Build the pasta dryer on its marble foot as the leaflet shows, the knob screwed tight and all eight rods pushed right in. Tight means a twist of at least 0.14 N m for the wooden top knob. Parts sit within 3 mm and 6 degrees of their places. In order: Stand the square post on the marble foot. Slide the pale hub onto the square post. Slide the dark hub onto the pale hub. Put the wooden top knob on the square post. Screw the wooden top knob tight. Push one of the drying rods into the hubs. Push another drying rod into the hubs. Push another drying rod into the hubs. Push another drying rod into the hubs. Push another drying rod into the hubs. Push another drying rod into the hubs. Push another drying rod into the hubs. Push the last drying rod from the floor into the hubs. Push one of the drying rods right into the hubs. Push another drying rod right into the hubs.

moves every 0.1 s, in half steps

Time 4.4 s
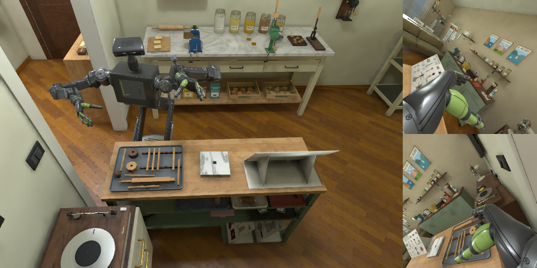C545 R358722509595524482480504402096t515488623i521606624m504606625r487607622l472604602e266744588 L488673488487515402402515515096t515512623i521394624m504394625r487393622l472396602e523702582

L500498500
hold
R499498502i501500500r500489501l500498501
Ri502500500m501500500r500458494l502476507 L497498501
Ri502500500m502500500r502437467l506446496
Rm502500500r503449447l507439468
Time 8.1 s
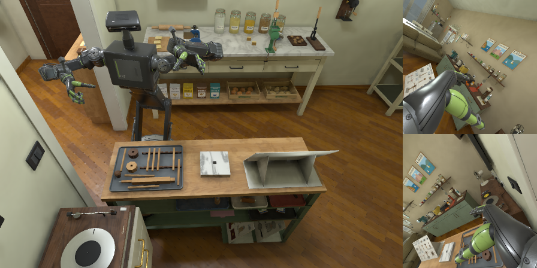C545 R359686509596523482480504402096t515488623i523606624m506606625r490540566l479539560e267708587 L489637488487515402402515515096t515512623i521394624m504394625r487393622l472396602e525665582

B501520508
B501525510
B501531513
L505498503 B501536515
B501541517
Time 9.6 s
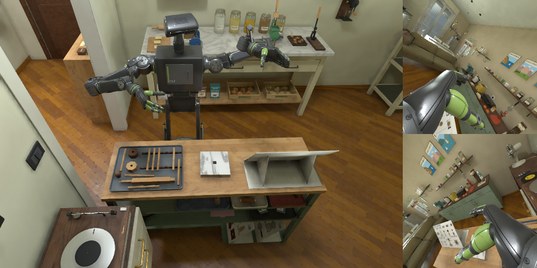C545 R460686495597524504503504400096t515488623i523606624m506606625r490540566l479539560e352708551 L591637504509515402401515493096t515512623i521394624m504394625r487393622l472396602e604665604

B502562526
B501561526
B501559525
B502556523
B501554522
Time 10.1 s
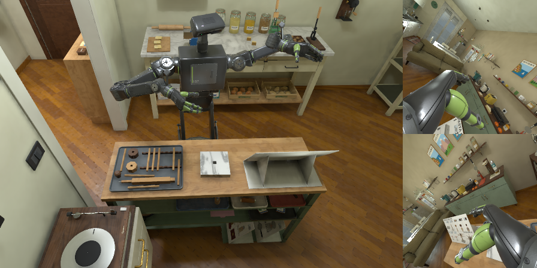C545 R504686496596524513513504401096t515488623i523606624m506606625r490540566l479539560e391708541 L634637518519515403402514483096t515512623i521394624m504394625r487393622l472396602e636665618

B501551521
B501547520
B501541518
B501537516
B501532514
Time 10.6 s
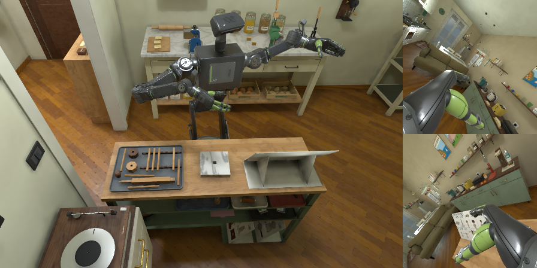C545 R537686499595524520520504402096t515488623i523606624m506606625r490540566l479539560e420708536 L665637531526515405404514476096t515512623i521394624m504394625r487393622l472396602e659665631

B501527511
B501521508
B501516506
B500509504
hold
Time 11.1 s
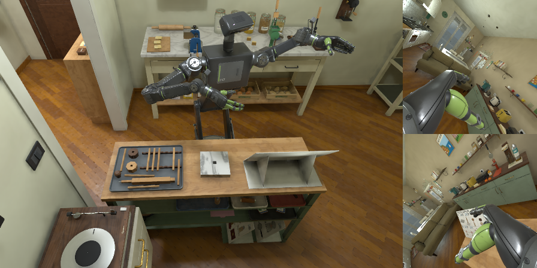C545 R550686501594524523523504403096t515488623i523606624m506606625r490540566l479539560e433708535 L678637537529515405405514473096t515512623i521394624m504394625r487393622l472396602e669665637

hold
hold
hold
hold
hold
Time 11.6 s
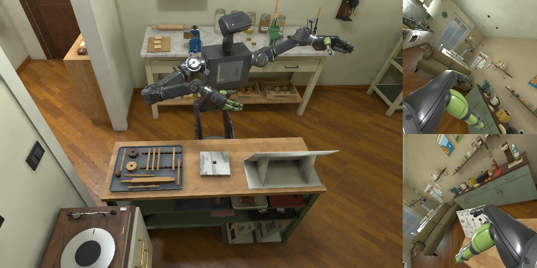C545 R549686501594524523523504403096t515488623i523606624m506606625r490540566l479539560e433708535 L676637537529515405405515473096t515512623i521394624m504394625r487393622l472396602e669665637

hold
hold
hold
hold
R497498501501500498500
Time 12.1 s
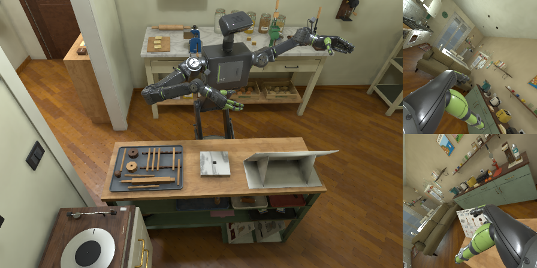C545 R550686501594524523523504403096t515488623i523606624m506606625r490540566l479539560e433708535 L677637537529515405405515473096t515512623i521394624m504394625r487393622l472396602e669665637

R500498500504500497500
R498496499509498496500
R496496498514498494500
R497494494519500490500
R496492491523498487500e496498503
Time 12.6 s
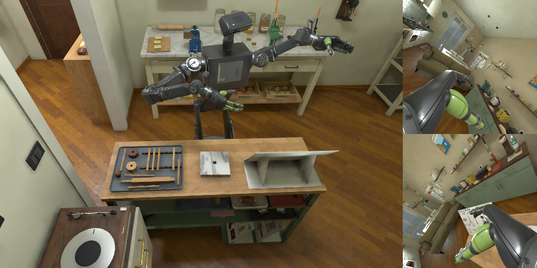C545 R550685501595516526524513404096t515488623i523606624m506606625r490540566l479539560e433708535 L677637537529515405405515473096t515512623i521394624m504394625r487393622l472396602e669665637

R494490490527498483500e498496504
R492486485533500481500e495498504
R491484479536500479500e499498502
R487482473541500474500e495500504
R484480466545502472500e495502504
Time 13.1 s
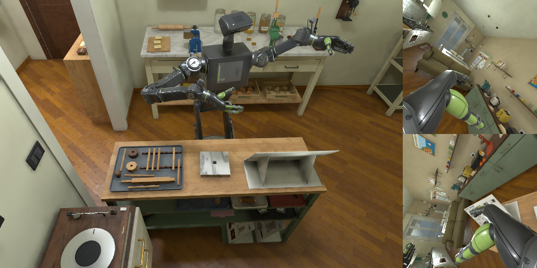C545 R548680495595487528531538413096t515488623i523606624m506606625r490540566l479539560e432708536 L677637537529515405405515473096t515512623i521394624m504394625r487393622l472396602e669665637

R477478458546504468500e494502506
R471476448550506465500e494502506
R465476438554510463500e494502506
R454480428558512458500e494502508
R446486419559514457500e494502508
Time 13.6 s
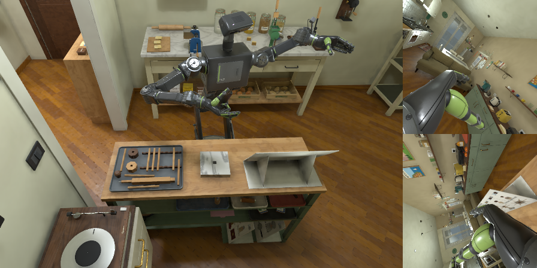C545 R538673478584446504544563436096t515488623i523606624m506606625r490540566l479539560e431708537 L677637537529515405405515473096t515512623i521394624m504394625r487393622l472396602e669665637

R437492410558518454500e494500506
R425502402560522450500e494500506
R412512397563524450500e494498508
R403526396563528450500
R393540398564532448500
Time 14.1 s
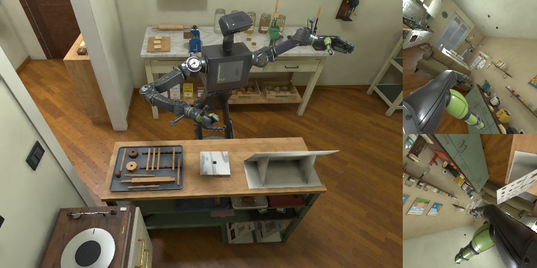C545 R515674449547426451566566463096t515488623i523606624m506606625r490540566l479539560e430708539 L677637537529515405405515473096t515512623i521394624m504394625r487393622l472396602e669665637

R384556402563534445500
R376570409564536443500
R374578422562538442500e494498506
R373560432555540439500e499502502
R379532442551540430500e506502492
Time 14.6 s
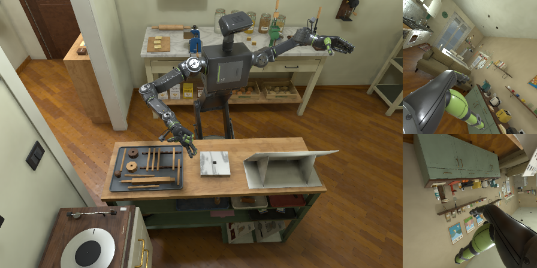C545 R478694423487459410586540469096t515488623i523606624m506606625r490540566l479539560e429708540 L677637537529515405405515473096t515512623i521394624m504394625r487393622l472396602e669665637

R389502453545540420500e512502486
R404496463541538415500e517504482
R421504474541534415500e518502478
R431518481544532421500e524502472
R441532487545530445500e529500468
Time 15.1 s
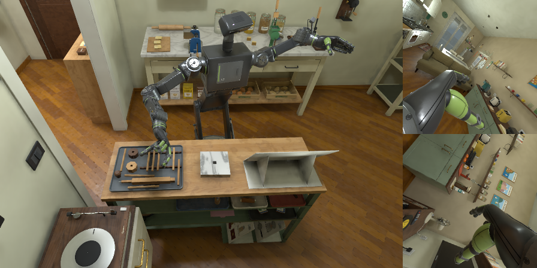C545 R450700414449525418583488445096t515488623i523606624m506606625r490540566l479539560e433709535 L677637537529515405405515473096t515512623i521394624m504394625r487393622l472396602e669665637

R457542495546526468500e535502464
R474546507546518481500e535500464
R489548517547510484500e535502469
R499546524547506484500e534498470
R500546534545504479500e526494477
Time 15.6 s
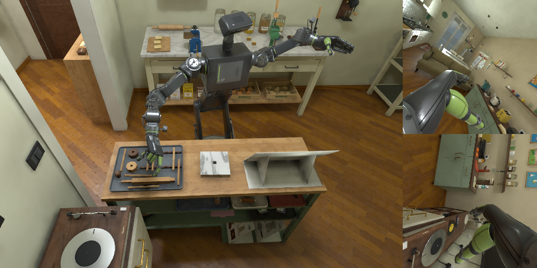C545 R444715416449568447572499430096t515488623i523606624m506606625r490540566l479539560e442709526 L677637537529515406405515473096t515512623i521394624m504394625r487393622l472396602e669665637

R475546552545512467500e503488495
R440538566539524460500e475482516
R422526570530530461500e459482530
R423514568523530465500e459484535
R436506561520528467500e465484531
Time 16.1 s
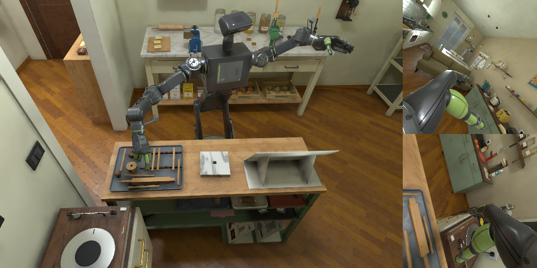C545 R433725432469593479559501419096t515488623i523606624m506606625r490540566l479539560e436705531 L676637537529515405405515473096t515512623i521394624m504394625r487393622l472396602e669665637

R448500551517526473500e473484526
R460498542511522479500e475488525
R470496536509516482500e480488521
R478494529508512486500
R484494521505508491500
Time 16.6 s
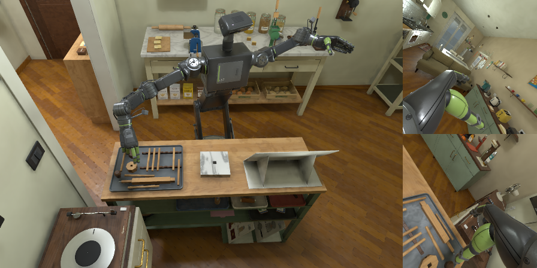C545 R421726446490599495541500409096t515488623i523606624m506606625r490540566l479539560e430701538 L676637537529515405405515473096t515512623i521394624m504394625r487393622l472396602e669665637

R492496511502504496500
hold
hold
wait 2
R501496503
R502494505
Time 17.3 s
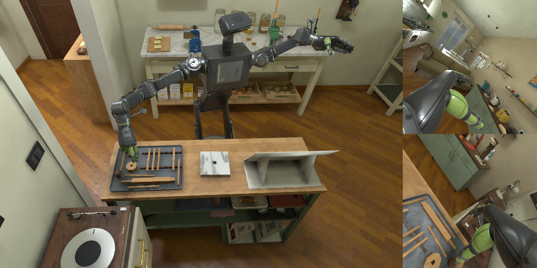C545 R420726447492600496539500408096t515488623i523606624m506606625r490540566l479539560e429701538 L676637537529515405405515473096t515512623i521394624m504394625r487393622l472396602e669665637

hold
hold
hold
R509510500501504498500t500508501i500489501m500492500 L492504498503504499500
R517526498501508498500t500512501i500485501m500488500 L479512493505508498500
R530548495501514498500t500513501i501487500m500488500 L460522486510516498500
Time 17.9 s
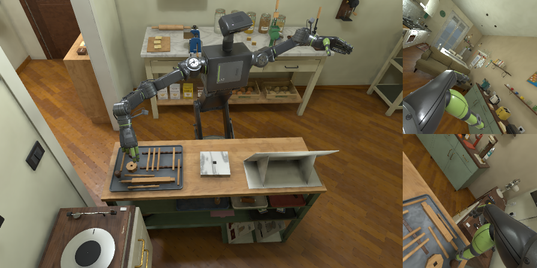C545 R422729447493600497536500407087t515495624i523595626m506599625r490540566l479539560e429703539 L674638536526517405404516476096t515512623i521394624m504394625r487393622l472396602e669665637

R540566492500518496500t500512500i501489500m500488500 L443530479514522499500
R548578491501522494500t500513500i500488500m500488500 L434536474517526498500
R550584491501524494500t500513500i500487500m500488500 L427538470518528496500
R553586490501524494500t500511500i500495500m500488500 L426540470520530497500
R550586491500522496500t500504500i500496500m500495500 L426542470520530497500
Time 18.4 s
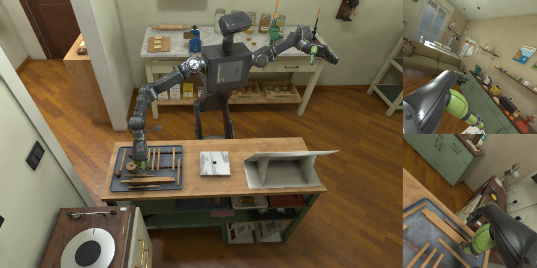C545 R435751443497600500516500401050t515514624i524578625m506581625r490540566l479539560e429711542 L655649528504532405402520503096t515512623i521394624m504394625r487393622l472396602e668660636

R542580493500518496500t500502500m500496500 L427546470518530496500
R532572495499514497500t500501500 L430550470518528496500
R517552498499508497500t500509499i500495499m500494499r500500498l500500498 L430552470519528499500
R506530501t500503500i500498500m500498500r500500499l500500499 L429554471519528499500
R501512503500502500500t500499500i500501500m500501500 L429554471517528498500
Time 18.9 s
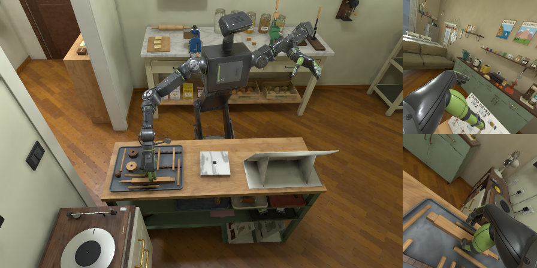C545 R442768441501600500505500400038t515521624i524573625m506574625r490540565l478539559e432718541 L633665520480549415407519533096t515512623i521394624m504394625r487393622l472396602e664651630

Rr500500501l501500501 L432554471517528498500
Rt500498500 L432556471518528496500
L432560471518528496500
L435560470517526498500
L436562471515526497500
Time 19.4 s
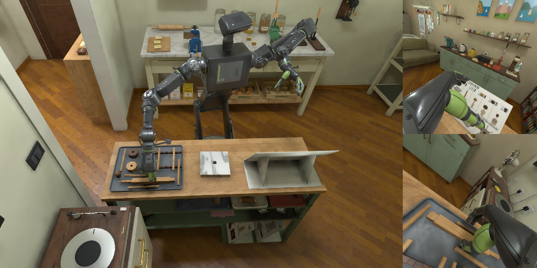C545 R442769442500600500505500400044t515517624i524576625m506577625r490540566l479539560e432718541 L613682512462563432420514558096t515512623i521394624m504394625r487393622l472396602e659641616

L435564472515526497500e491492423
L438566472514524499500e506516412
L441566471514524499500e511534406
L443566472514524499500e510542408
L444562473514522499500e500538414
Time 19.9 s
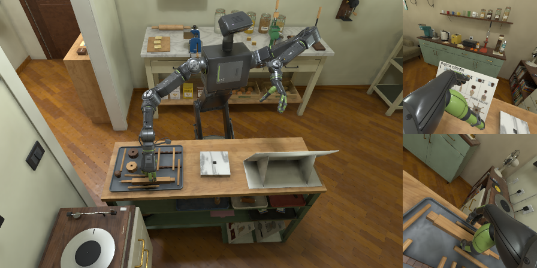C545 R442769441500600500505500400044t515517624i524576625m506577625r490540566l479539560e432718541 L594701504450573453436506577096t515512623i521394624m504394625r487393622l472396602e659645592

L450552478513520498500e486522429
L463538485510514498500
L475524491505508498500
R503496504 L490510497502504501500
hold
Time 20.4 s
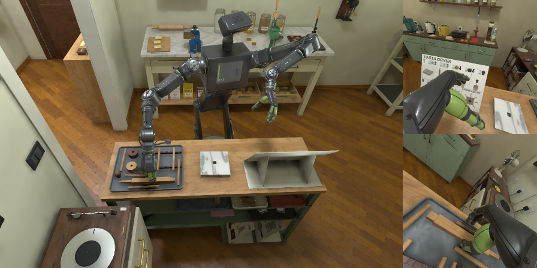C545 R442769441500600500505500400044t515517624i524576625m506577625r490540566l479539560e432718541 L584711500446577465446500584096t515512623i521394624m504394625r487393622l472396602e656648580

hold
hold
hold
hold
L502498505
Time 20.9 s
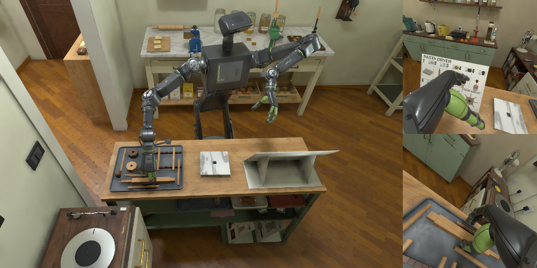C545 R442769441500600501505501400044t515517624i524576625m506577625r490540566l479539560e432718541 L585711500446577465446500584096t515512623i521394624m504394625r487393622l472396602e656648580

hold
hold
L503496504
hold
hold
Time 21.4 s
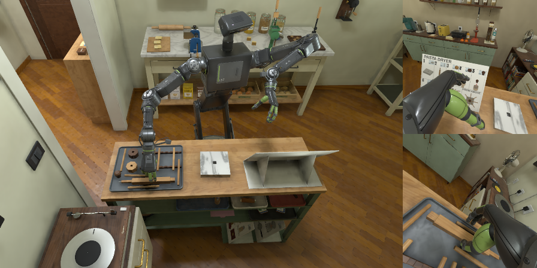C545 R442769442500600500505500400044t515517624i524576625m506577625r490540566l479539560e432718541 L585711501446576465446500584096t515512623i521394624m504394625r487393622l472396602e656648581

R500510504
R497524505499498502500
R499534506
R500536504
R501534503
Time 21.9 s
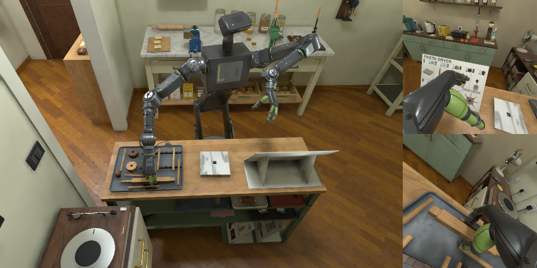C545 R441777442500600500505500400044t515517624i524576625m506577625r490540566l479539560e433721541 L585711501446576465446500584096t515512623i521394624m504394625r487393622l472396602e656648580

R501526503
R501514503
R501506503
R501502503
hold
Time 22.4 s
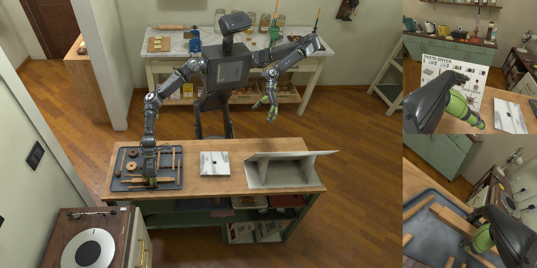C545 R441781442500600500505500400044t515517624i524576625m506577625r490540566l479539560e434723541 L585711501446576465446500584096t515512623i521394624m504394625r487393622l472396602e656648580

hold
hold
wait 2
Rt500505500i500496500m500495500
hold
Rt500505500i500496500m500495500
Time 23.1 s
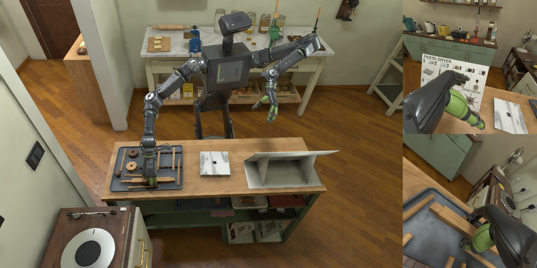C545 R441781442500600500505500400037t515521624i524573625m506573625r490540566l479539560e434723541 L585711501446576465446500584096t515512623i521394624m504394625r487393622l472396602e656648580

Rt500504500i500496500m500495500
Rt500504500i500496500m500495500
Ri500496500m500495500
Rt500504500i500496500m500495500
Rt500504500i500496500m501500500
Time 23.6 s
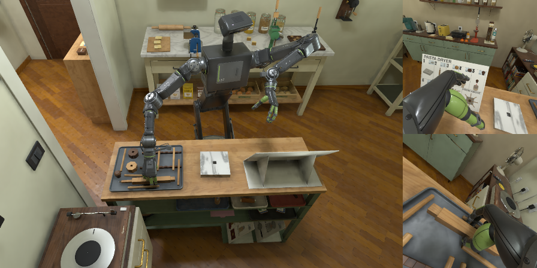C545 R441781442500600500505500400027t515526624i524567625m506567626r490540566l479539560e434723541 L585711501446576465446500584096t515512623i521394624m504394625r487393622l472396602e656648580

Rt500499500i500496500m500501500
Rt500505499i500498500m500496499
Rt501517495i499493498m499490497r500500497l500500498
Rt502528491i498488496m499486495
R501492503t503530489i498487495m499486494r500500497l501500497
R501482503i498486495m500485494r500500497l501500497
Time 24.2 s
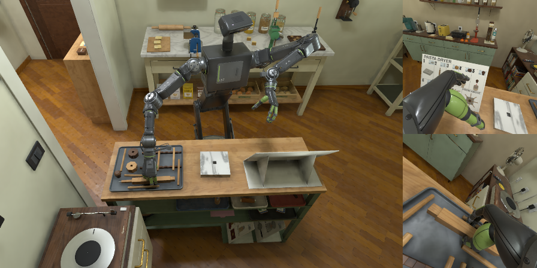C545 R441781442499600500506500400022t515528624i523565625m506565625r490540563l479539557e434723541 L585711501446576465446500584096t515512623i521394624m504394625r487393622l472396602e656648581

R501466503r500500497e490482502
R504450502497500501500r500500497l500500498
R512444504495498502500r500500497l500500498
R522448509491492504500
R534458516486486509500r500501497l500501498
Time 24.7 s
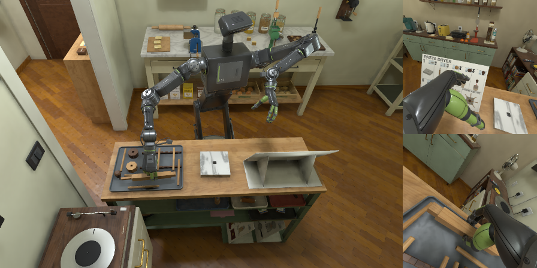C545 R443769443498600496508496400022t515528624i524565625m507566626r490540559l479539554e430717543 L585711501446576465446500584096t515512623i521394624m504394625r487393622l472396602e656648581

R548468521482482513500
R558476524478478516500
R561478526475478516500r500501499l500501499
R561478526475478516500
R561480526475476516500
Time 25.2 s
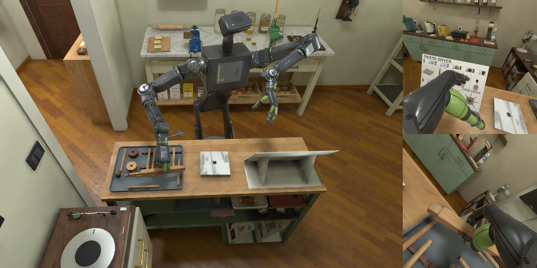C545 R458763447485595474529479407022t515528624i524565625m507565626r490541557l478541552e424714551 L585711501446576465446500584096t515512623i521394624m504394625r487393622l472396602e656648581

R559480525476476515500r499501499l500501499
R559480525476476515500
R559480525475478516500
R559482525475478516500
R559482525475476516500
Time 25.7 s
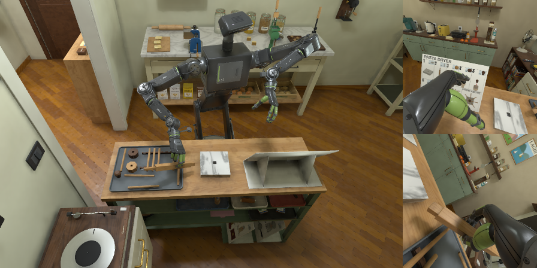C545 R474758452479584449553466422022t516528624i524565625m507565626r490542556l478542551e423716554 L585711501446576465446500584096t515512623i521394624m504394625r487393622l472396602e656648581

R557482526475476516500
R558480526475476516500
R558480524477478517500
R558482524477478517500
R558484524475476516500
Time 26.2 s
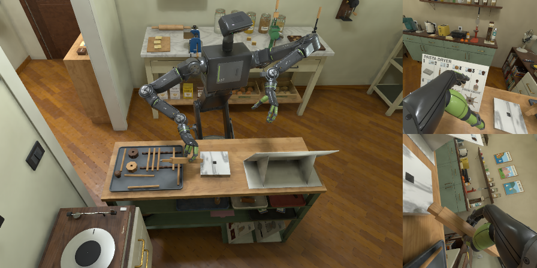C545 R488753457480568430572462442022t516528624i524565625m507565626r490542556l478542551e425721556 L585711501446576465446500584096t515512623i521394624m504394625r487393622l472396602e656648580

R558482524475476516500e509520500
R555482525475478516500e510518498
R558482524475478516500
R558484524475476516500
R556482523475476516500
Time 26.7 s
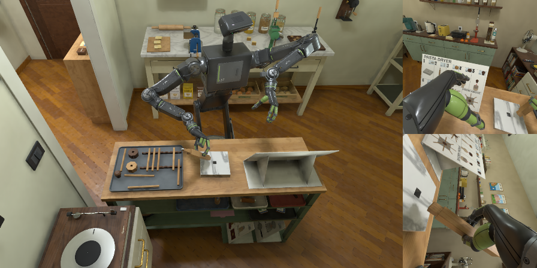C545 R506748463489545411589465471022t516528624i524565625m507565626r490542556l478542551e428727556 L585711501446576465446500584096t515512623i521394624m504394625r487393622l472396602e656648580

R555482525475476516500
R552486521476478515500
R547492518479480514500
R537502515484484512500
R524516510490490506500
